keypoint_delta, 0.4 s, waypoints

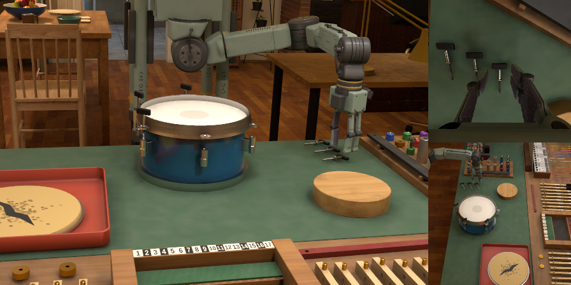R 361 506 1482, 0 100 0, 58 0 -82, 45. Base. Camera 554, 1 33 94, 100 -4 0

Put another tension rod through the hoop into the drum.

R499529500499500500501500501
